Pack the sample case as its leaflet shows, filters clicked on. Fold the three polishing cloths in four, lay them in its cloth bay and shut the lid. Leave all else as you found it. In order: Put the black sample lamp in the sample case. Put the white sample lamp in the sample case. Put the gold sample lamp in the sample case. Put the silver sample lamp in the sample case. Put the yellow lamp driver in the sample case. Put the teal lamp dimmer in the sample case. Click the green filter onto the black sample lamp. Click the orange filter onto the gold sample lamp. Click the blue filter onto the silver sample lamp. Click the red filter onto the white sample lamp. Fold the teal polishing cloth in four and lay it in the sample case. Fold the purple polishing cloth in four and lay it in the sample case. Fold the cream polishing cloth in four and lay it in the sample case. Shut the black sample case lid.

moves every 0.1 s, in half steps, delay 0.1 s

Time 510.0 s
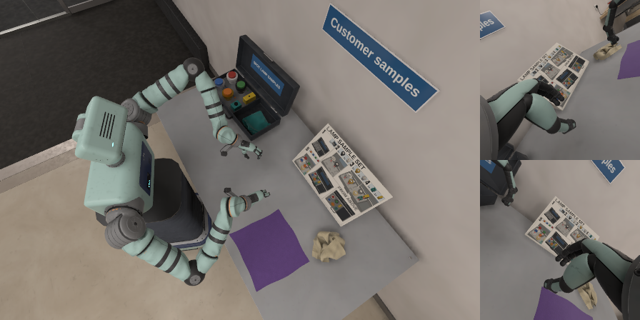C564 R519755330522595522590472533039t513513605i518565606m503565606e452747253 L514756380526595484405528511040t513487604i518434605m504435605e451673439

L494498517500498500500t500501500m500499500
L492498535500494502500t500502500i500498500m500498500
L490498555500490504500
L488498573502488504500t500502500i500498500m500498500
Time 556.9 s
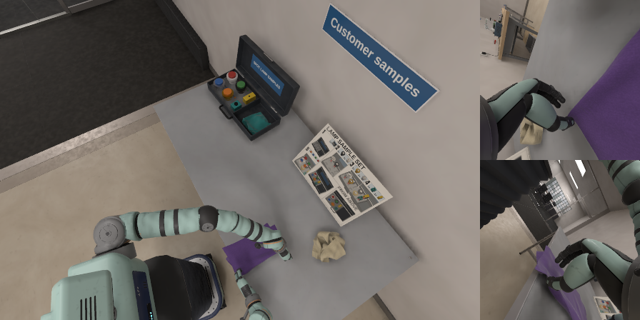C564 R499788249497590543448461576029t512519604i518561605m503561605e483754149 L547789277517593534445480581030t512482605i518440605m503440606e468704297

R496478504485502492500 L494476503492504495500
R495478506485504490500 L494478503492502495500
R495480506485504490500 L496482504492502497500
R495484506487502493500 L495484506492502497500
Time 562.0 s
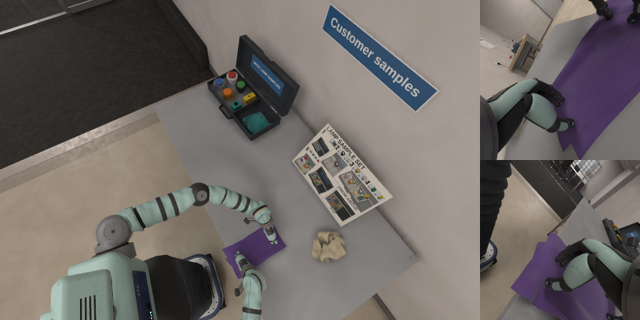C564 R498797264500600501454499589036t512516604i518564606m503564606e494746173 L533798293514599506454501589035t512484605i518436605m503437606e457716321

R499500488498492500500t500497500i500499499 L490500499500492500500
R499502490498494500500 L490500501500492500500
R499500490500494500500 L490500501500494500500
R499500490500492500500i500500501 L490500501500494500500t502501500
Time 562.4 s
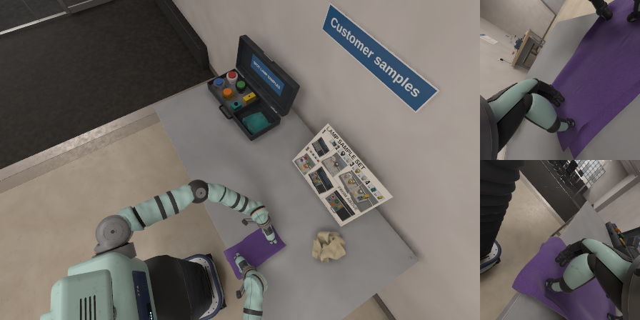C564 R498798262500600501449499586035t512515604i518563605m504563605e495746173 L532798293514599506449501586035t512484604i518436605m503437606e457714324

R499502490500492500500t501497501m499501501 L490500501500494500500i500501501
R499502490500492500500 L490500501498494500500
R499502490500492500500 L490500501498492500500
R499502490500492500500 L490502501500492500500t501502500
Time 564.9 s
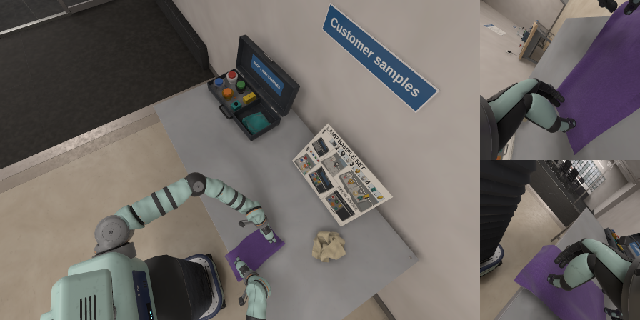C564 R498789257497600503450496587030t513519604i518562605m504562605e497742166 L531793293513599507441502580036t513485605i517437605m503437606e456707326

R506484481506524505500t500494500i500504500m500504500 L528494483
R506486479506524505500t500496500i500503500m500503500 L530496481
R505486476506524505500 L530496481502500500500
R502488478505524507500t500497500i500502500m500502500 L528496483
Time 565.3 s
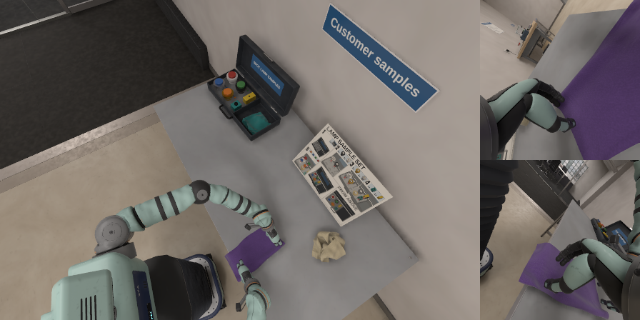C564 R500786253495600508467491594041t513513604i518566605m504566605e495743157 L538792289512599508441501580035t513485605i517437605m503437606e460710319

R504490480505522507500 L524496484502502500500
R502492482506522505500t500498500i500502500m500502500 L517496490
R497492486506524503500 L509496495500500500500
R497492488508524503500t500498500i500503500m500503500 L500498496
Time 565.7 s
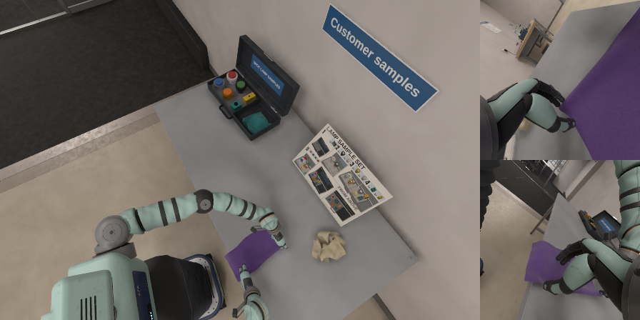C564 R501785249493599514485485598045t513511604i518568605m504568605e492743150 L543792287511599508441500581035t513485605i517437605m503437606e463713312

R495494489508524503500i500502500 L496502500
R493494489508524503500t500497500i500503500m500502500 L496504500
R493494489510522503500 L498506500
R495496489510522501500t500497500i500502500m500502500 L498508500
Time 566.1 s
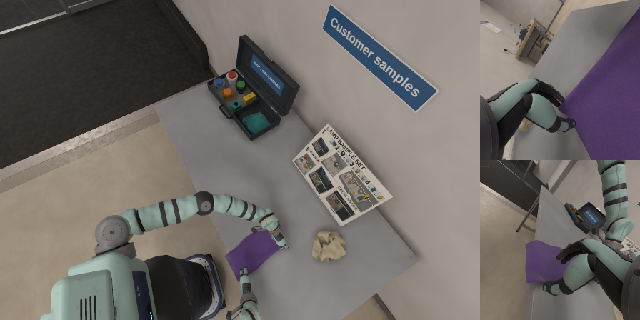C564 R500784247494597521503479598050t512508604i518571605m504570605e487746144 L543794287511599508441500581035t513485605i517437605m503437606e463715311

R495496491510522501500 L496510500
R491496493508522503500t500498500i500502500m500502500 L496510500
R490496495506520503500 L496510500
R492498495506514501500m500501500 L496506502
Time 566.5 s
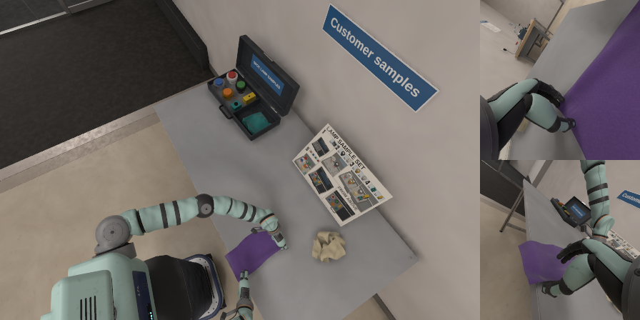C564 R499784245496596528519473594054t512506605i518573605m504572605e481751140 L543797286511599508441500581036t513485605i517437605m503437606e463718310

R496498498504510500500 L496504502
R498498500502506500500
L496498500
hold
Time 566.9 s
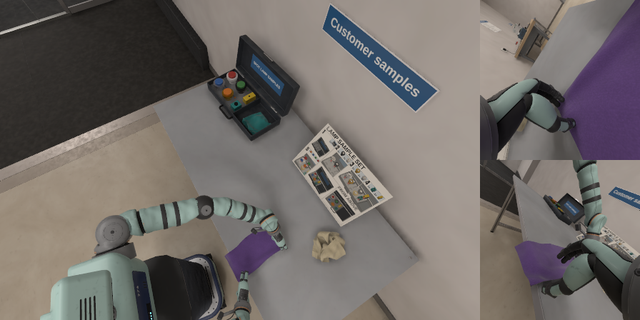C564 R499784245497595530524471593054t512506605i518573605m504573605e478753139 L543798287511599508441500581036t513485605i517437605m503437606e463719309

hold
R496496500
L496500500i501499500
hold
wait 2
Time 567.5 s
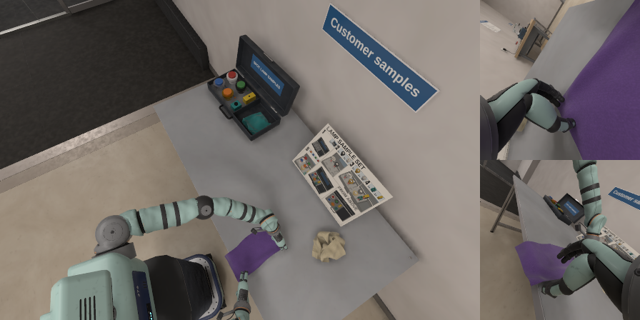C564 R499783245497595530524471593054t512506605i518573605m504573605e478753139 L543798287511599508441500581036t513485605i518437605m503437606e463719309

hold
L496500500i500499501
Lt499500499
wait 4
Lt501500501
hold
Li501498500
hold
hold
R498498500502504498500 L496492500
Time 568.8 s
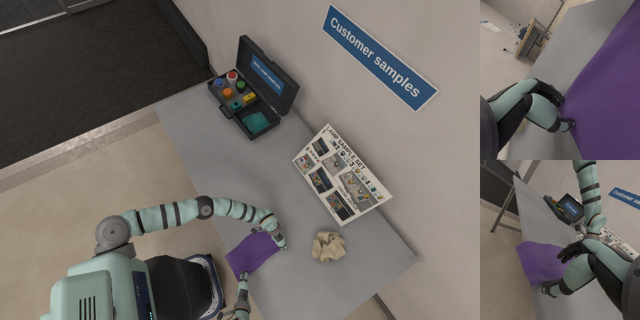C564 R499783245497595530524471593054t512506605i518573605m504573605e478753139 L543798287512599508441501581035t513485605i518437605m503437606e463719309

R496496500506510499500 L496484500502500502500
R490496499508516499500 L496470500
R488496497510520497500 L496460500i499500500m500499500
R488496497512520497500 L494460499500498500500
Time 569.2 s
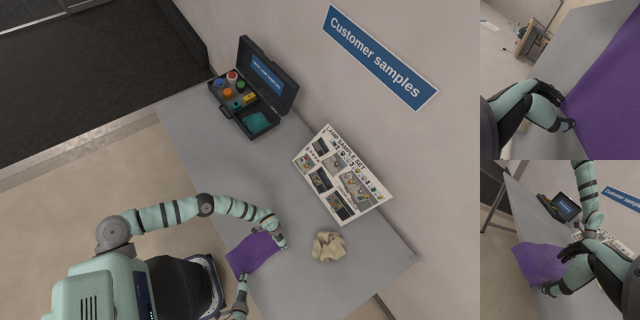C564 R498783244502593536533465588054t512506605i518573605m504573605e471758138 L543793287511599509441499581036t513485605i518435606m503437606e463714311

R490498497510520497500 L494464501498494500500t500502500i499499500m500498500
R492498499508516497500 L485470504494486499500
R494498499504512496500 L472474503490480499500t500502500m500498500
R494498501504510498500 L457476506488476497500t500503500i500498500m500498500
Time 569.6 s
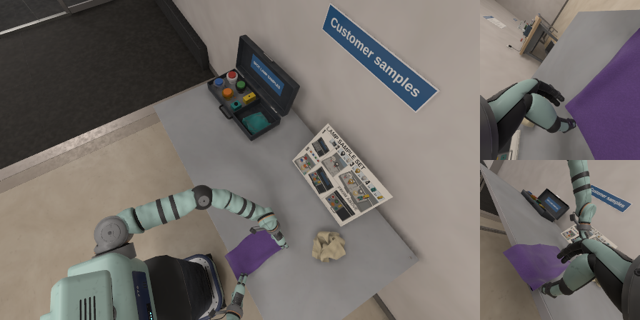C564 R497783244508591541543459581054t512506605i518573605m504573605e461764138 L540787287511599506433503575039t513486605i517435606m503435606e461705318

R494498501504508498500 L443478504488474497500t500502500
R494500499504508496500 L431478503488476499500t500503500i500497500m500497500
R494500499504508496500 L425480502486476499500i500498500m501498500
R494498499504508498500 L421482502486476499500t500503500i500497500m501497500
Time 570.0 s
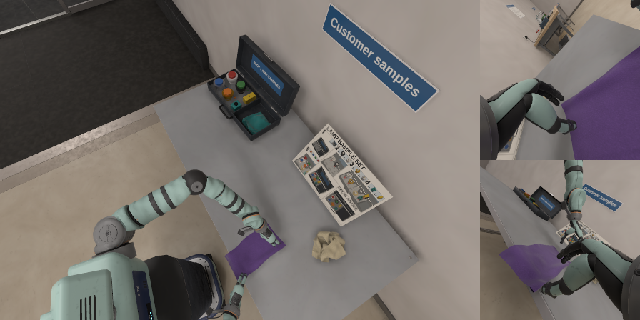C564 R496783244512589544547456576054t512506605i518573605m504573605e454767139 L526782288513599499420511560045t513489605i517432606m503432606e456691327

R496498502504508498500 L420484500488476499500
R496500502502508498500 L420488496488476499500t500503500i500497500m500497500
R496498502502508498500 L424490492488476499500e473484529
R494498499504508498500 L435494489488476499500t500503500i500497500m500497500e472502533
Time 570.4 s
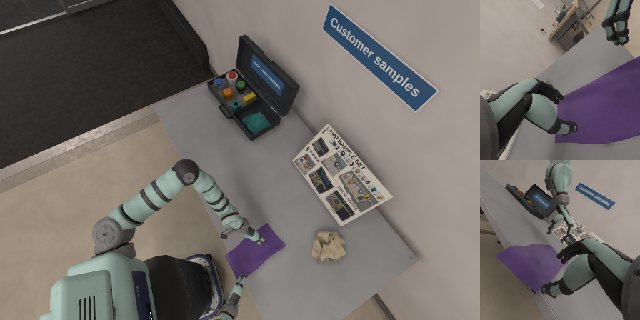C564 R496784244516588545551454572054t512506605i518573605m504573605e449770141 L510780287515598492411517542050t513492605i518429606m504429606e450683332

R494498501504508498500 L443496486490476497500e474518533
R494498501502506498500 L452498481493476493500e479534530
R496498502502506498500 L456500479493476489500e481546528
R496496502502506498500 L458498477496478485500
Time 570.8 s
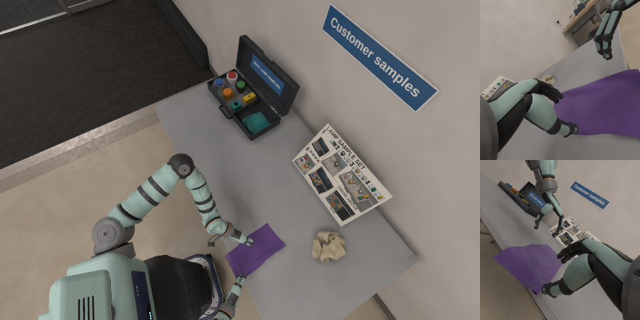C564 R495784245519587546554451568054t512506605i518573605m504573605e443772143 L499779283522597489406524523054t512494605i518427606m504427606e445689339

R494498501502506498500 L458500477496478483500
R494496501502506498500 L460502476496478483500
R494498501502506498500 L460504476496478483500
R494498503502504498500 L460504476496478483500e498572498
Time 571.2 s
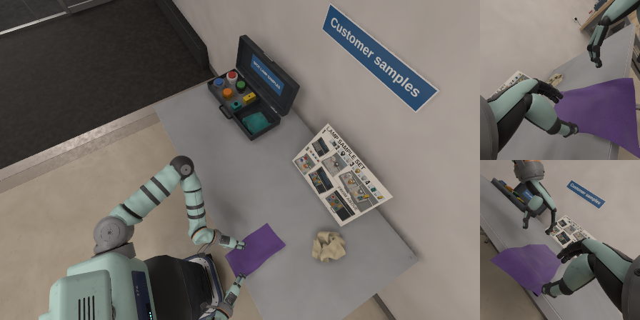C564 R494784245522586547557450565054t512506605i518573605m504573605e438773145 L491780278535593491407536506054t512494605i518427606m504427606e443702341

R494498503502504498500 L462504476496478483500
R494496501502506500500 L463506472496478483500e483598494
R494496501502506500500 L465506474496478483500e467614492
R494496503502504498500 L468508477496480485500e457610489
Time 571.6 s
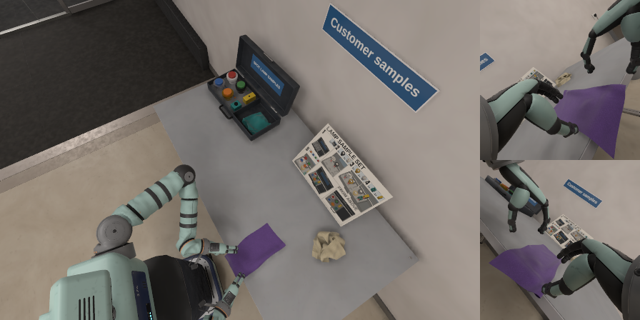C564 R493783246524585547559449562054t512506605i518573605m504573605e434775148 L483782273547588495412546489054t512494605i518427606m504427606e439723340

R494498503500504498500 L474508481497482488500e457596485
L481504486499486490500e469566485
R498498500502502500500 L487504491499492494500
L495502493
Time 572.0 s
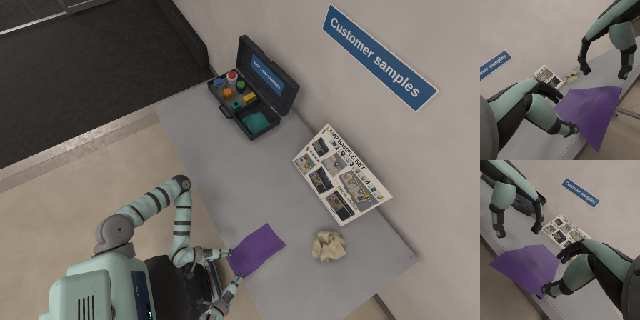C564 R492783246526584547560448560054t512506605i518573605m504573605e432775149 L479783270553585499417551479054t512494605i518427606m504427606e433738337

hold
hold
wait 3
R498496500 L500498500
hold
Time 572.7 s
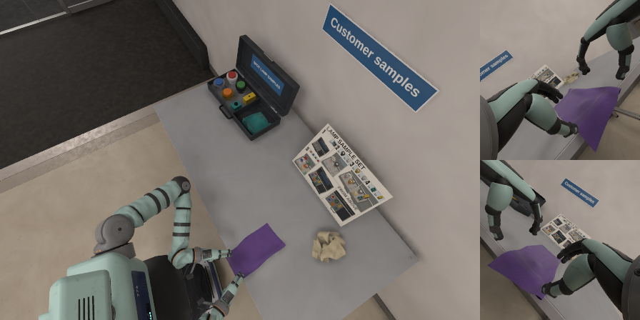C564 R492783246526584547560448560054t512506605i518573605m504573605e432775149 L479783269553585499417552479054t512494605i518427606m504427606e433738337

hold
L498498500
hold
Rt500499500m500501500 Lt500501500i500499500
R498500498500500498500 L498500496500500498500
R498502498502498496500i500501500m500502500 L501502490500498496500t500502500m500499500
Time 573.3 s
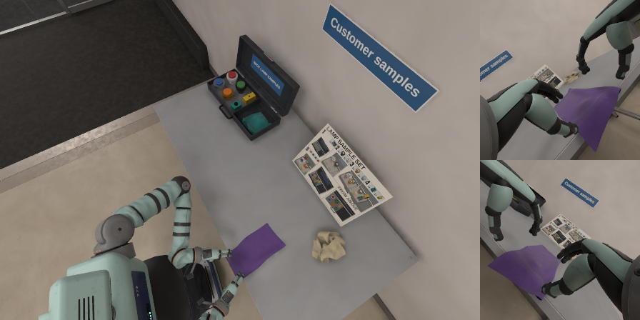C564 R492783246526584548560447560055t512506605i518573605m504573605e431775149 L479784269554584499417552479055t512494605i518427606m504427606e433739337

R498504496505498494500t500499500 L503506486501498492500
R498506496507498493500t500498500i500502500 L504508482503498490500i500499500m500498500e494532479
R498510496509498493500 L504510480503498488500
R499512494509498493500i500502500m500501500 L504512480503498488500t500502500i500498500m500498500
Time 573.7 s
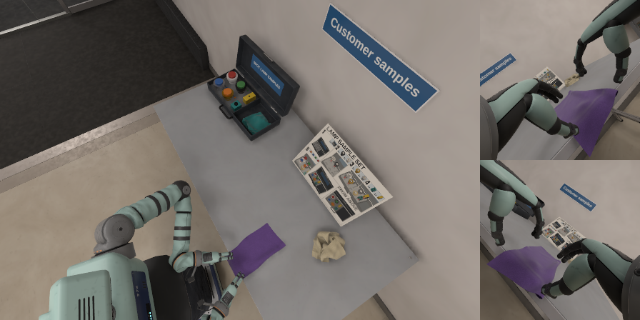C564 R493785246529580552557442558058t512504605i518575605m504574605e430775147 L480786266559581501421558479057t512496605i518426606m504425606e432745332

R501512494507496493500 L506514481503498488500
R501512494507496493500t500498500m500502500 L506514483503498488500i500498500m500498500
R501512494509498491500i500501500 L504514484501496488500
R501516492509498491500i500501500 L504516484501496488500t500501500
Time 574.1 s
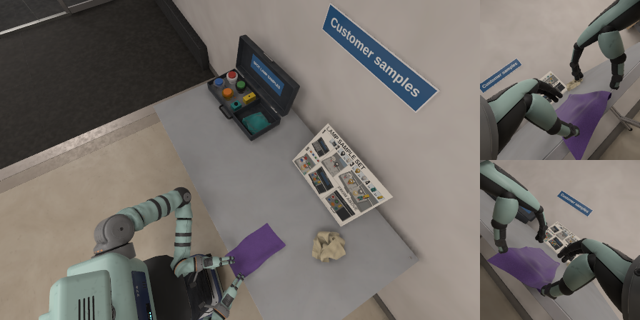C564 R493788245533575557551435556061t512503605i518576605m504576605e430774144 L482790262566575504427565478061t512497605i518424606m504424606e431751327

R499516492509498493500i500501500 L503516486503498488500e488526479
R501516492509498493500t500499500i500501500m500501500 L503518486503500488500t500502500i500499500e486526480
R503520492509498491500 L503520488503500488500e488522481
R503522492509500491500t500499500i500501500m500501500 L501522488503500488500i500499500m500499500e488522479
